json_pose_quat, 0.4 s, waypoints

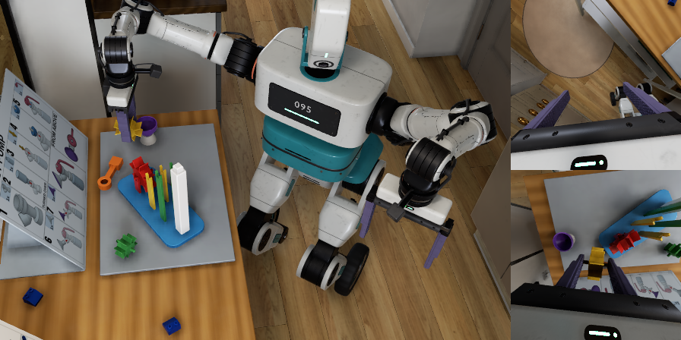R 395 -374 162, 0 0 -100, 90 43 0, 56. L 473 372 305, 0 0 -100, 0 -100 0, 128. Base. Camera 1254 446 1352, -58 -30 -76, -50 86 4
{"right": {"position": [0.395, -0.374, 0.162], "rotation": [0.001, -0.534, -0.846, 0.002], "gripper": 0.056}, "left": {"position": [0.473, 0.372, 0.305], "rotation": [0.001, -1.000, 0.000, -0.001], "gripper": 0.128}, "base": [0.000, 0.000, 0.000]}

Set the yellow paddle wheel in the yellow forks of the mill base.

{"right": {"position": [0.439, -0.291, 0.202], "rotation": [0.003, -0.746, -0.666, 0.002], "gripper": 0.052}, "left": {"position": [0.472, 0.371, 0.304], "rotation": [0.000, -1.000, 0.000, 0.000]}}
